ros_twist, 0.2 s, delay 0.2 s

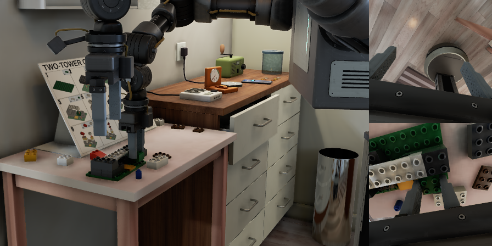R 540 -130 41, 0 0 -100, -32 -95 0, 30. L 516 321 238, 0 0 -100, 0 -100 0, 110. Base. Camera 327 1155 441, 6 -97 -24, -100 -7 1

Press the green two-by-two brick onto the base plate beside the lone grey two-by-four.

right_twist: {linear: {x: 0.005, y: -0.002, z: -0.011}, angular: {x: 0.00, y: 0.00, z: 0.02}}
right_gripper: {position: 0.000}
left_twist: {linear: {x: 0.000, y: 0.000, z: 0.000}, angular: {x: 0.00, y: 0.00, z: 0.00}}
left_gripper: {position: 0.110}
cmd_vel: {linear: {x: 0.000, y: 0.000}, angular: {z: 0.00}}
